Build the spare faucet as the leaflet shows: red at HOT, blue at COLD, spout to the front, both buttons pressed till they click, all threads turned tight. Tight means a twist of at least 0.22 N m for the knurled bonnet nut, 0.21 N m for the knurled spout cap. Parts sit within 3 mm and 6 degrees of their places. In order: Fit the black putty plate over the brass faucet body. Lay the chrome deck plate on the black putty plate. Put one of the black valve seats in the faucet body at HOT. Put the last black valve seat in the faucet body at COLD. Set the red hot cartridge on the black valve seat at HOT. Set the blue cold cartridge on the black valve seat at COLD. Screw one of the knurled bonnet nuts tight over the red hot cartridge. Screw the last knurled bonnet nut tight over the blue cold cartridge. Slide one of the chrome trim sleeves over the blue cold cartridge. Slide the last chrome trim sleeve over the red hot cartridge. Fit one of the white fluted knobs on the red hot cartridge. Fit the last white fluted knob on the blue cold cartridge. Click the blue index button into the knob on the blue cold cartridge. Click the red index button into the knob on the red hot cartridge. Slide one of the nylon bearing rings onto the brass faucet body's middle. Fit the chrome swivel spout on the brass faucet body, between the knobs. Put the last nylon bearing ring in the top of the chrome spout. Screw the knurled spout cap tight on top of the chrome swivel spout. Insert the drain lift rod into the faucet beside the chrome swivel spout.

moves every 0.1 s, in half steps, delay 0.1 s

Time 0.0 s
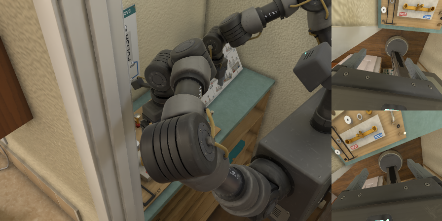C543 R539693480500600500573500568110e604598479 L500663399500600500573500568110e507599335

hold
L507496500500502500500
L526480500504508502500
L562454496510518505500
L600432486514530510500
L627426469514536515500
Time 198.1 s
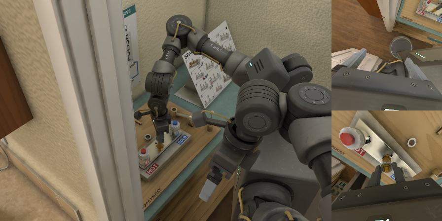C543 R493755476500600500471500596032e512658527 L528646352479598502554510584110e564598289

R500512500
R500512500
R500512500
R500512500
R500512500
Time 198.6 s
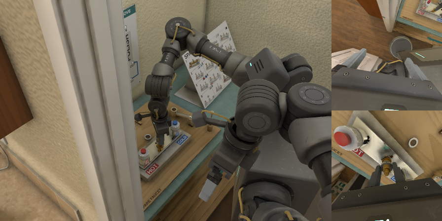C543 R493758476500600500471500596032e511661527 L528646352479598502554510584110e564598289

R500512500
R500512500
R500512500
R500512500
R500512500
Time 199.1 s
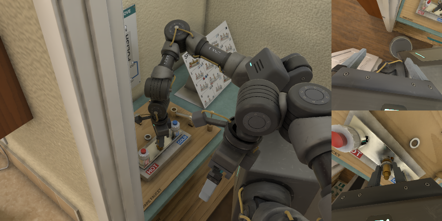C543 R493761476500600500471500596032e511663527 L528645352479598502554510584110e564598289

R500512500
R500512500
R500512500
R500510500
R500506500
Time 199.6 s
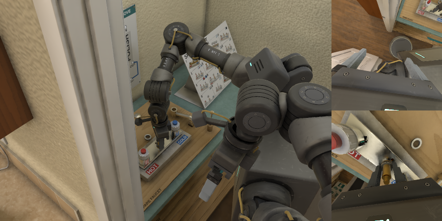C543 R493764476500600500471500596032e510666527 L528645352479598502554510584110e564598289

hold
hold
hold
R500502500500500500513
hold
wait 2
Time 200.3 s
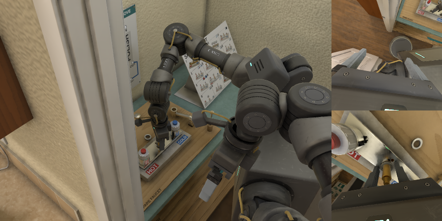C543 R493765476500600500471500596045e510666526 L528646352479598502554510584110e564598289

hold
hold
R502480500500492500500
R502460502500482500500
R502442508500460500500
R503440514500440500503e521446513
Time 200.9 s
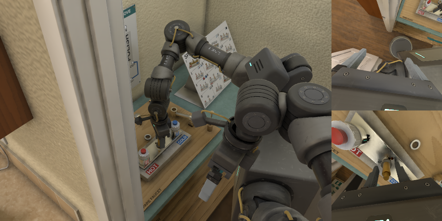C543 R493760476500600500463500593045e511664527 L528646352479598502554510584110e564598289

R507446524500428500500e525452513
R508456530500426500500e531458522
R508466536500426500500
R508474538500426500500
R512482541502424500500
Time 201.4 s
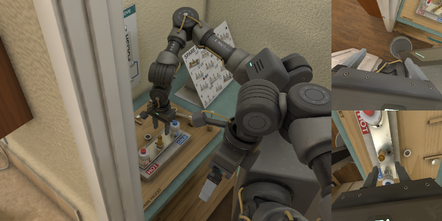C543 R495748483500600500416500554048e518653532 L528646352479598502554510584110e564598289

R512488543502424500500
R512492543500424500500
R510494543500426500503e535496528
R510498545500426500500e535494526
R512500547500426500503
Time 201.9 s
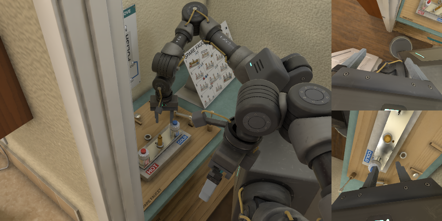C543 R497746494500600500400500493051e527651540 L528645352479598502554510584110e564598289

R514504549500426500500
R513506551500426500500
R515512559502424500500
R517516567502430500500
R520526581500452500500e560520539
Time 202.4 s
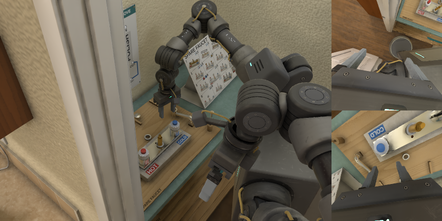C543 R501747507500600500425500434052e537653547 L528645352479598502554510584110e564598289

R523534591500476500500
R525542595
R525548591
R520550581
R515546563e539542520
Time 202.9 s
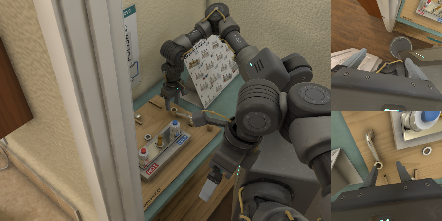C543 R506757529500600500436500423052e552661557 L528645352479598502554510584110e564598289

R510542541
R507536524
R501522512
hold
hold
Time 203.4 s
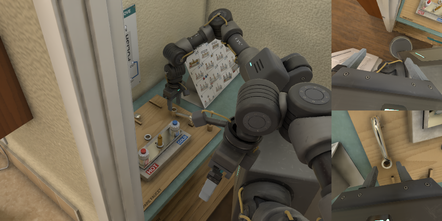C543 R508766537500600500436500423052e557668560 L528645352479598502554510584110e564598289

R500498498
hold
R500506500
R500520500500502500500
R500532500e498526502
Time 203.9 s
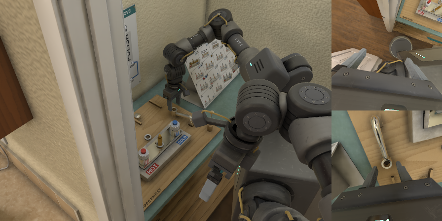C543 R508766537500600500436500423052e557668560 L528645352479598502554510584110e564598289

R500538498498502500500e496536500
R500538500e502532504
R500530500
R500520500
hold
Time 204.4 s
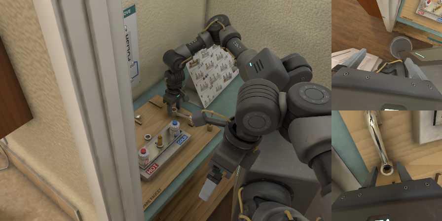C543 R508775537500600499435500424052e556675560 L528645353479598502554510584110e565598289

R500502500
hold
R500500500502500500471
hold
R500500500500500500500
hold
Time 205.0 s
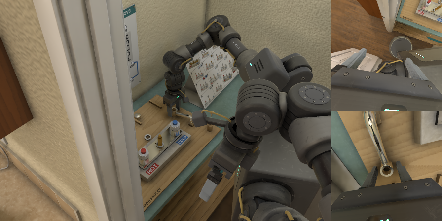C543 R508776537500600500435500424046e556675559 L528645352479598502554510584110e565598289

hold
hold
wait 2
R500480498
R500460498
R499434490
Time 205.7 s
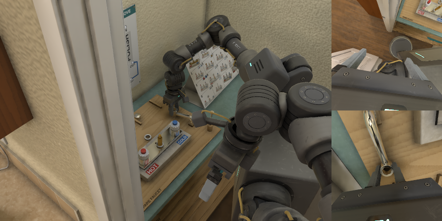C543 R508775537500600500435500424032e556675560 L528646352479598502554510584110e565598289

R497420480500498500500
R490410457
R483416437e473452489
R478426417500498498500e447440475
R477438409e434442467
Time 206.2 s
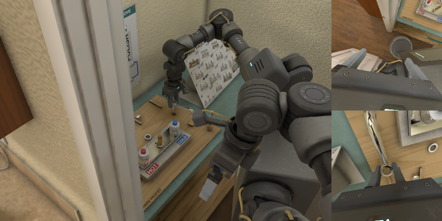C543 R506756530498600500436499423032e556666559 L528645353479598502554510584110e565598289

R475448401498498498500e430448460
R473456394498498500500e422446450
R473464393498496500500e419444440
R473470392e417452434
R473480393e419468432
